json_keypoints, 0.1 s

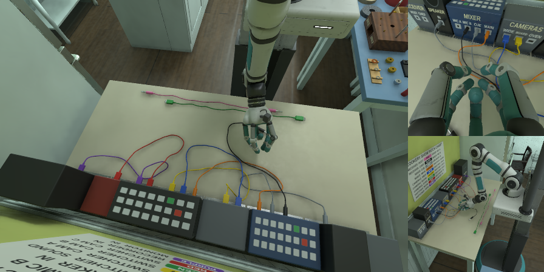R 494 22 93, 77 26 -58, -25 -71 -66, 25, tips 0 -28 146, 27 -9 147, 7 10 146, 12 -17 93, -11 -4 147. Base. Camera 762 -85 735, -39 -15 -91, -21 97 -7
{"arm": {"points": [401.6, -9.3, 163.0, 499.8, 38.0, 108.1, 488.4, 6.4, 78.7], "thumb": [0.0, -28.1, 146.4], "index": [27.3, -9.2, 146.7], "middle": [7.0, 9.8, 146.2], "ring": [12.0, -16.9, 92.9], "little": [-11.4, -3.8, 146.7]}, "base": [0.0, 0.0, 0.000]}

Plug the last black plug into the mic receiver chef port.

{"arm": {"points": [390.0, -37.5, 161.8, 478.5, 26.0, 106.8, 472.7, -7.0, 77.4], "thumb": [0.0, -28.0, 146.8], "index": [27.4, -9.1, 145.9], "middle": [7.5, 10.4, 146.0], "ring": [11.9, -16.8, 92.9], "little": [-11.4, -3.7, 146.7]}, "base": [-0.1, -0.2, 0.000]}
